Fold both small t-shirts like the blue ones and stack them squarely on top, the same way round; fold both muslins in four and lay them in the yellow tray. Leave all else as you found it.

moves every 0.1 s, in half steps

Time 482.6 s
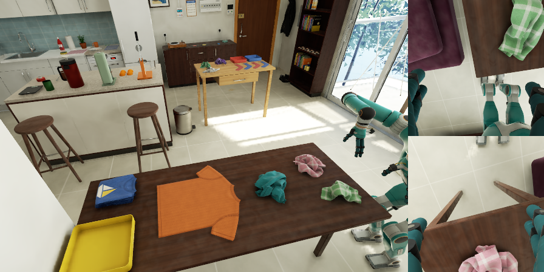C536 R718704500499600500499500400126t500425646i512574647m488574647e737659571 L700680402499600500501500600126t500575645i512426647m488426647e747638346

hold
L490482501500500509500
L477456505500500525500
L468436508501500535500
L467432507500500537500e504494500
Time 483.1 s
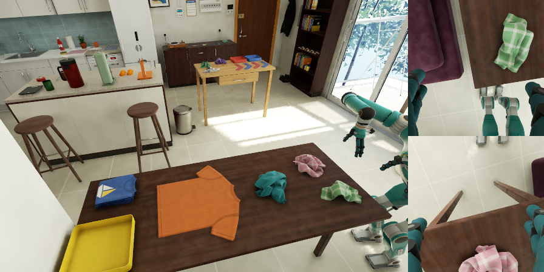C536 R718704500499600500499500400126t500425646i512574647m488574647e737659571 L694670404481598501501500600126t500575645i512426647m488426647e748636346

L465432506500500537500
L462436507500500537500e499498502
L464434508499500538500e498498504
L464434508499500538500e503494504
L464434508499500538500e501496503
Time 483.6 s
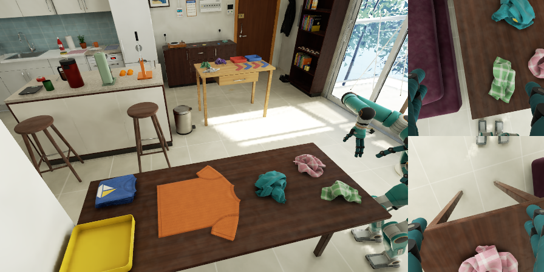C536 R718704500499600500499500400126t500425646i512574647m488574647e737659571 L684651405448586501502500600126t500575645i512426647m488426647e748635347

L465434506500500537500e495500504
L465436506502500538500
L462438507502500538500
L464436508499500538500e490502506
L464436508499500538500
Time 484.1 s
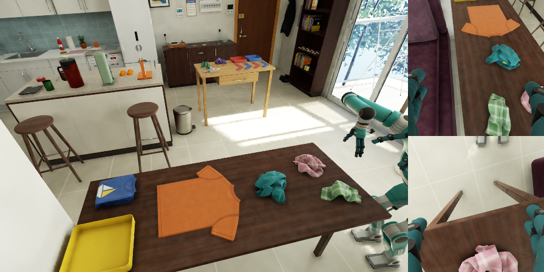C536 R718704500499600500499500400126t500425646i512574647m488574647e737659571 L674633407422563501502500600126t500575645i512426647m488426647e747635348

L462438507500500537500
L462436507500500537500
L462434507501500539500e484510507
L462436507501500539500
L462438507500500537500
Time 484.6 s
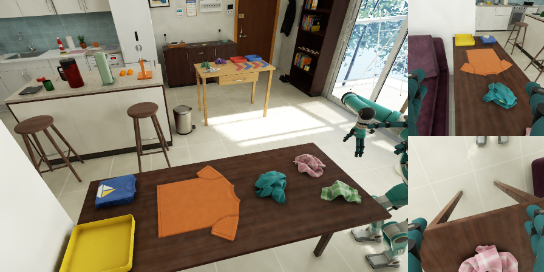C536 R718704500499600500499500400126t500425646i512574647m488574647e737659571 L663615409406533501502500600126t500575645i512426647m488426647e744636350

L464436508500500537500
L472452505500500530500
L487480502
L497498501
hold
hold
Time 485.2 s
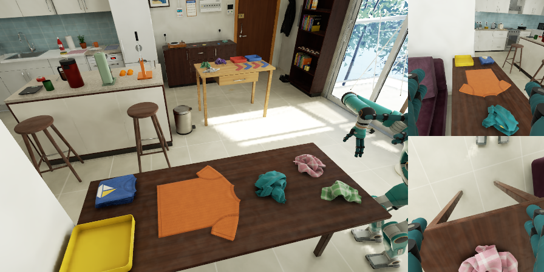C536 R718704500499600500499500400126t500425646i512574647m488574647e737659571 L658607410402518501501501600126t500575645i512426647m488426647e742637351

R500480516499500497500 L500500500
R502450542499500493500
R501430560500500491500
R501424564500500491500
R502424563501500489500
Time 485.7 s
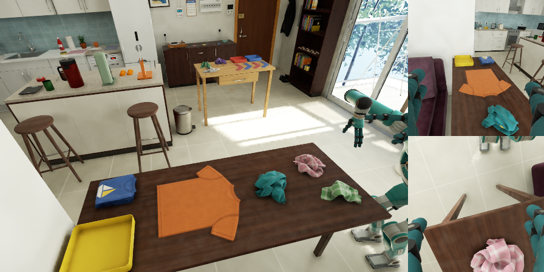C536 R718691511505600499499499400126t500425646i512574647m488574647e744655576 L658607410402518501502501600126t500575645i512426647m488426647e742637351

R502424563501500489500e531476515
R503434557500500491500e528476511
R503444549499502493500e530468507
R502450542501500494500e535454503
R501452539503500495500e544440499
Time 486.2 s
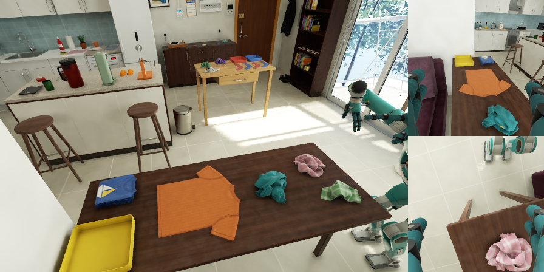C536 R719674525513599499499499400126t500425646i512574647m488574647e753647579 L658606410402518501501501600126t500575645i512426647m488426647e742637351

R501454539501500494500e544440495
R500456537501500494500e542444491
R501470528e530458491
R500486512e514480496
hold
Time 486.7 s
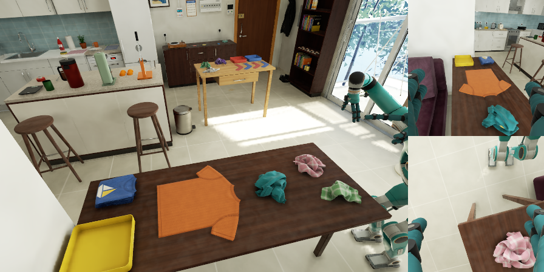C536 R719665533517599500499500400126t500425646i512574647m488574647e762635578 L659606410402518501502500600126t500575645i512426647m488426647e742637351

hold
hold
hold
B500499500
B500497501
B500496502
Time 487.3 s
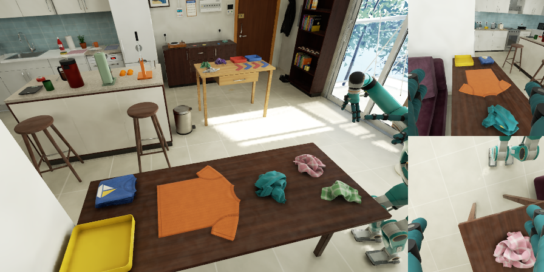C536 R719665533517599500499500400126t500425646i512574647m488574647e762635578 L658607410402518501501500600126t500575645i512426647m488426647e742637352

B500494503
B499492503
B499490504
R501500503 B500488505
B500487506
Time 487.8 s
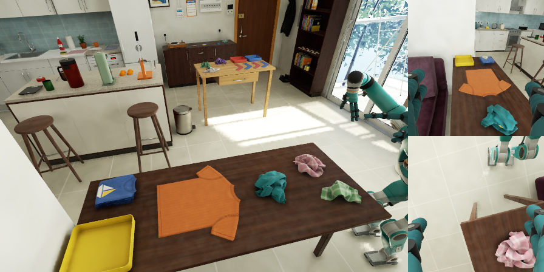C536 R719665536516599500501500400126t500425646i512574647m488574647e760635582 L660606413402518500500500600126t500575645i512426647m488426647e744637355

B499486506
B499484507
B499482508
B499480508
B499478509
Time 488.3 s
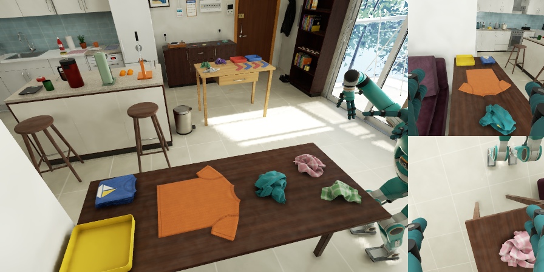C536 R717665543517599501503500400126t500425646i512574647m488574647e758635590 L661607417402518497497500600126t500575645i512426647m488426647e747637362

B500477510
B500476510
B499475510
B499473511
B499472512
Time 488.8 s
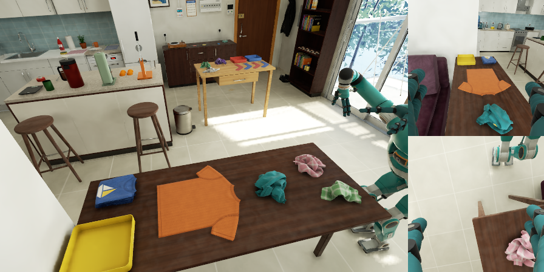C536 R714665552516599502507500400126t500425646i512574647m488574647e753635601 L663607425402518493493500600126t500575645i512426647m488426647e751637373

B499471513
B499469513
B499468514
B499467514
B498466514
